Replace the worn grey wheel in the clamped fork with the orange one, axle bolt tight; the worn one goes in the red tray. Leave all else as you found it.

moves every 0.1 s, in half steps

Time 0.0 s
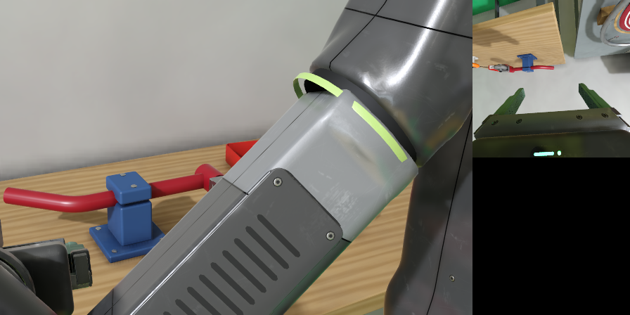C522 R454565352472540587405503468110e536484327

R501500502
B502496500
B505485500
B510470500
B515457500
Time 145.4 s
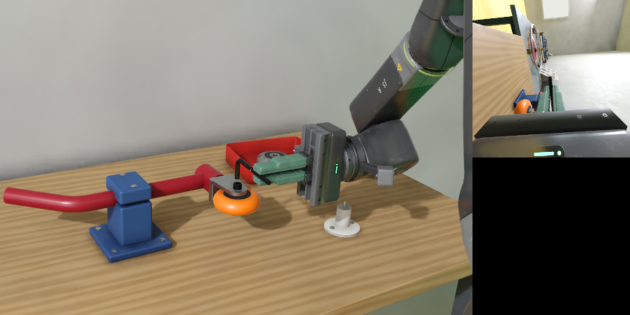C522 R511579437411500455500400500006e569497417

R503508496497500499500
R503506498
hold
hold
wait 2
R498500497
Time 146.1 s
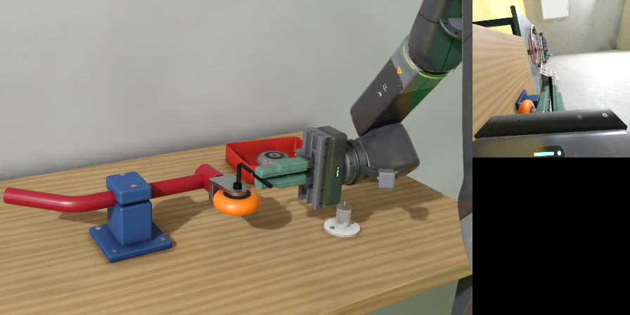C522 R511581437411500455500400501006e569498418

hold
hold
hold
R502498499
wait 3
R499504498
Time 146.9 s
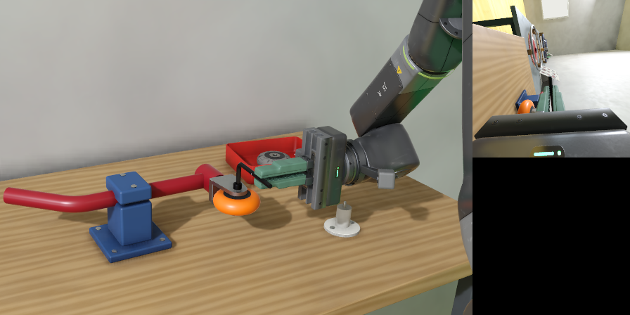C522 R511581437411500455500400501006e569498418

R499510498
hold
hold
hold
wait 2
R501500497500500500511
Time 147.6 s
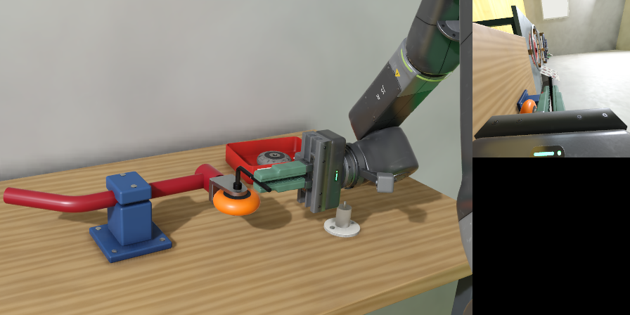C522 R511582437411500455500400501006e568499420

hold
hold
hold
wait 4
R498498492
R497498486
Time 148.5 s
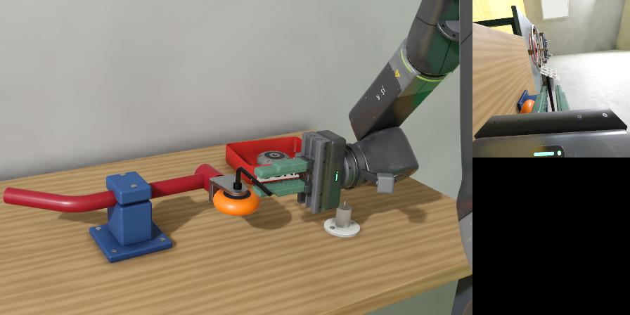C522 R511582437411500455500400501017e568499419

R495498478503500501500
R494498473
R495498475
R496498481
R498500488
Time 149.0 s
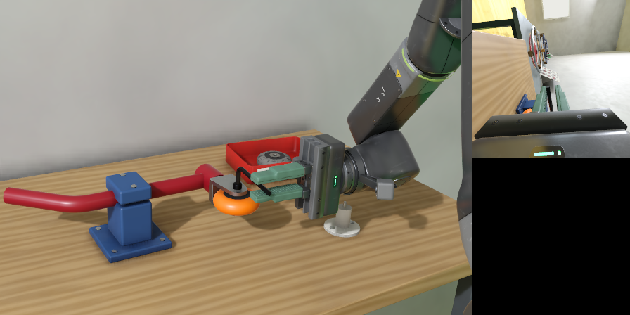C522 R509582431411500455500400500017e568497417

hold
hold
R500498500500500500483
hold
hold
hold
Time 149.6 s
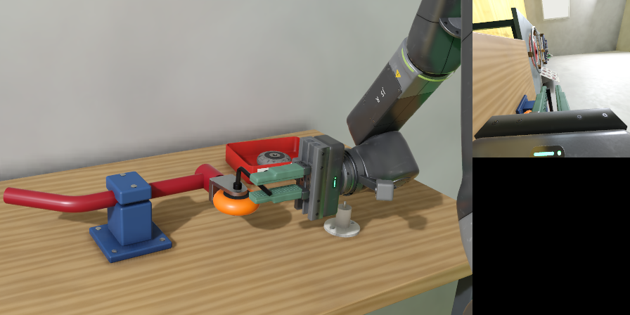C522 R509582431411500455500400500011e567497417

hold
hold
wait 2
R499500498500502500500
R498500497500504500500
R494498497500508500500
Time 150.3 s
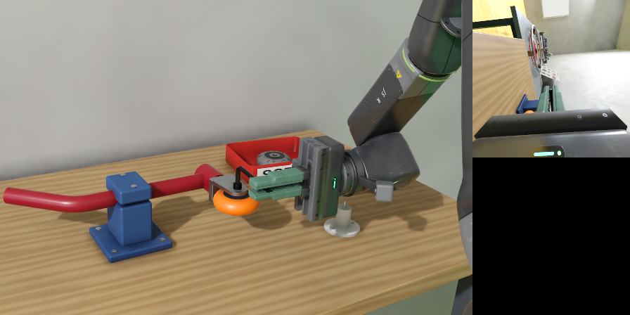C522 R509582431410500456500400501005e568497416

R492498498500512500500
R489498497500514500500
R489500497500516500500
R486500496503518501500
R486500496502518499500
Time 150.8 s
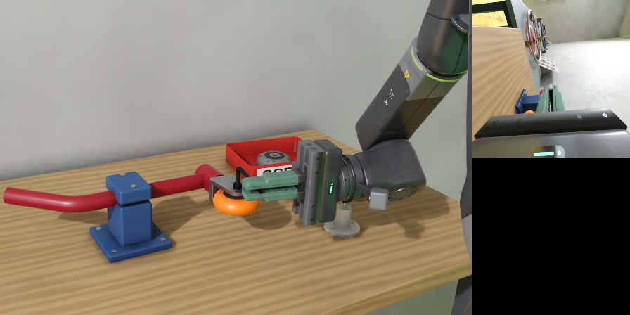C522 R506582431405500469500400500005e568495413

R487498498500516500500
R487498498500516500500
R490500499500514500500
R490500499500512500500
R492500498500510500500
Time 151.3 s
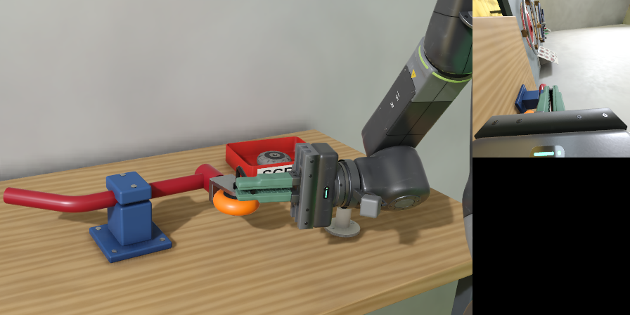C522 R504582431402500481500400501005e569493410

R492498498500508500500
R492498498500508500500
R490498499500508500500
R487500498500508500500
R487500498503510501500
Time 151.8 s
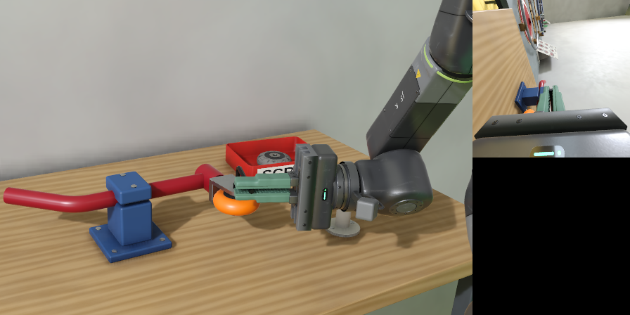C522 R503582431401500488500400501006e569493408

R499500498500498500500
hold
hold
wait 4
R494500497500500500500
R491500496
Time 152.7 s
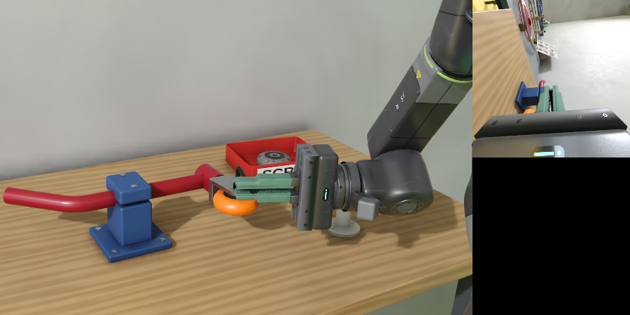C522 R504582431401500487500400501005e569493408

R487500498502502499500
R485500497502504499500
R482502496502506499500
R479502496502508499500
R496500497500500500500
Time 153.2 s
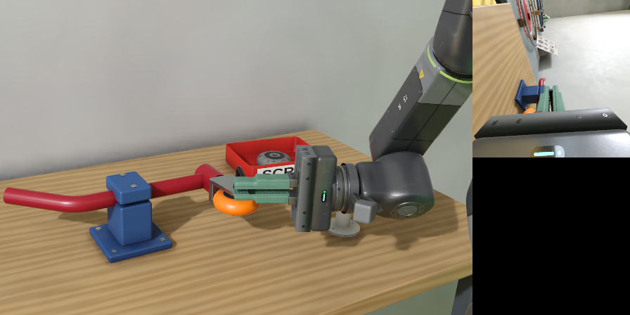C522 R503582431400500493500400500006e569492407

R497500499500498500500
hold
hold
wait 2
R499500498
hold
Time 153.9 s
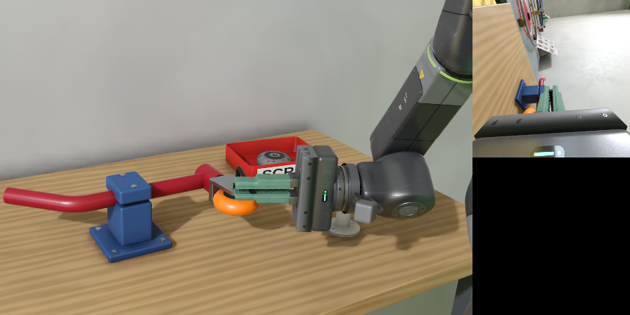C522 R503582431400500492500400501005e570492407

hold
hold
R499500498
hold
hold
hold
hold
R499500498500500500500
hold
hold
hold
R499500498500500500512
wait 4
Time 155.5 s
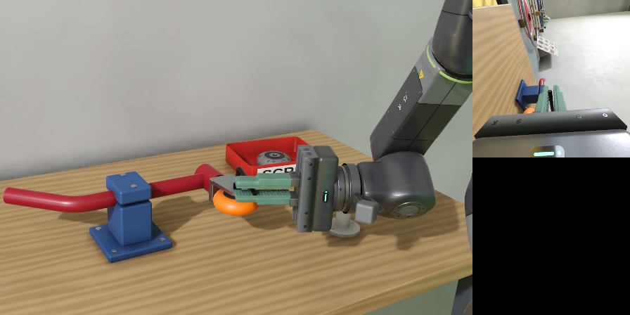C522 R504582431400500491500400500017e570492407

hold
R502498499
hold
hold
hold
R500500504500498500500
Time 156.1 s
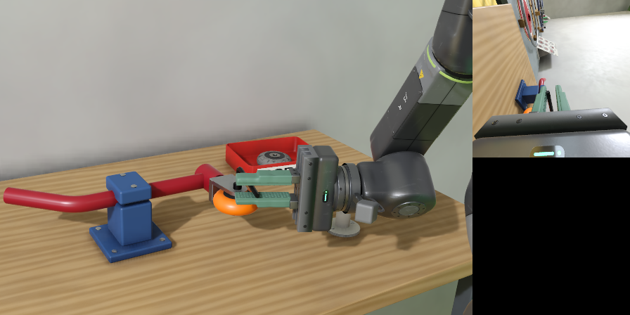C522 R504582431400500491500400500017e570492407

R501500511500492500500
R510500517500484500500
R516500521500480500500
R515500519500482500500
R511500512500486500500
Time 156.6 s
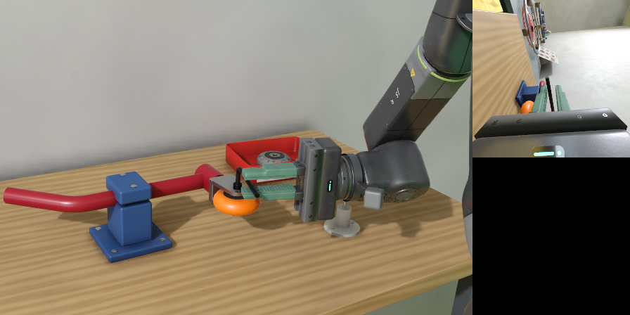C522 R506582436403500477500400500017e570495413

R506500506500492500500
R503498501
hold
R501498497500500500483
hold
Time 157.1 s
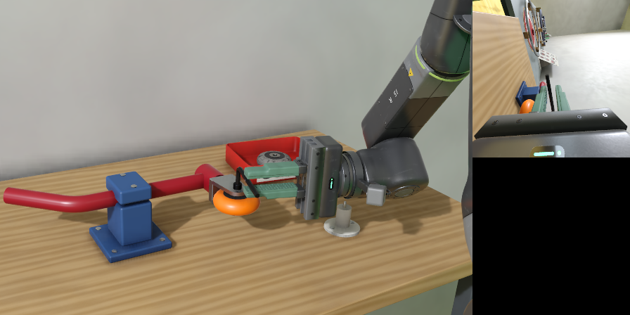C522 R507582436403500475500400501016e570495414

R499500498
hold
hold
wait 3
R496498497
hold
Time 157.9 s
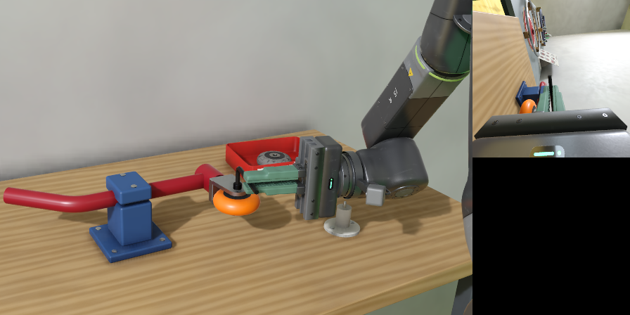C522 R507582436403500475499400501006e570495414

hold
hold
R499496498
R499494498
R500488500504500500500
R502482503510500501500
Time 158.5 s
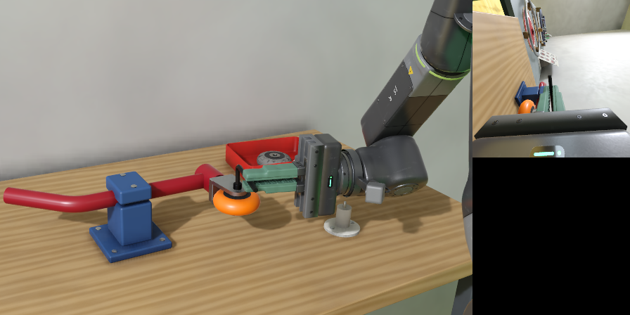C522 R506581436403500475499400501006e570495412

R508480514524498502500
R515480526539496501500
R521484541560490501500
R527492553578484500500
R532500565588478497500
